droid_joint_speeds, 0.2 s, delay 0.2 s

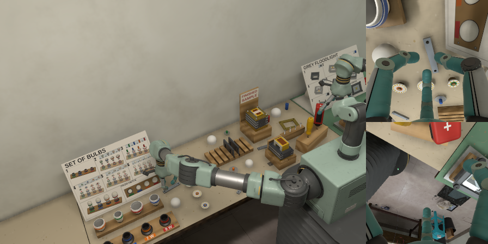R joints 135 66 -121 117 -107 112 -80, 390 -360 262, 0 0 -100, -1 -100 0, 142, tips 0 -112 126, 62 35 146, -61 35 146. L joints 94 48 -120 52 -95 84 -3, 574 500 57, 0 0 -100, 93 37 0, 30, tips 0 23 146, 20 -12 146, -20 -12 146. Torso joints 346. Base. Camera -520 794 1344, 72 -28 -63, -44 -89 -12

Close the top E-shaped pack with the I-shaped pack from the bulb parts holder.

[0.00, 0.00, 0.00, 0.00, 0.00, 0.00, 0.00, 0.00, 0.000, 0.000, 0.000, 0.000, 0.000, 0.000, 0.000, 0.000, 0.000, 0.01, -0.03, -0.01, 0.04, -0.01, -0.01, 1.57, 0.79, 0.000, 0.000, 0.000, 0.000, 0.000, 0.000, 0.000, 0.000, 0.000, 0.001, 0.000, 0.000, 0.00]
